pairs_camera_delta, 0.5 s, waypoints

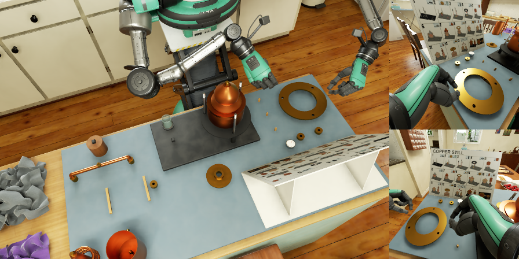R 274 -165 990, 63 37 68, 18 78 -59, 0, tips 16 39 121, 17 52 122, 6 44 73, -10 40 65, -22 39 58. L 500 -146 1056, -58 42 70, 1 -85 52, 0, tips 15 -36 123, 16 -56 123, 6 -44 74, -10 -40 65, -21 -39 59. Base. Camera 929, -7 -51 -85

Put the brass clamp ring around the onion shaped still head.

R: position x=+24 y=+29 z=+70 rotation rx=+5.8 ry=+13.4 rz=+5.8 grip=+10 thumb thumb_x=-1 thumb_y=-10 thumb_z=+3 index index_x=-2 index_y=+13 index_z=+4 middle middle_x=+0 middle_y=+1 middle_z=+1 ring ring_x=+0 ring_y=+0 ring_z=+3 little little_x=+1 little_y=+0 little_z=+1 | L: position x=+11 y=+7 z=-5 rotation rx=+0.3 ry=-5.9 rz=+1.4 grip=+9 thumb thumb_x=-1 thumb_y=+6 thumb_z=+2 index index_x=-2 index_y=-9 index_z=+2 middle middle_x=+1 middle_y=+0 middle_z=+2 ring ring_x=+0 ring_y=+0 ring_z=+1 little little_x=+0 little_y=+1 little_z=+1 | base forward=+0 left=+0 turn_left=+0.0
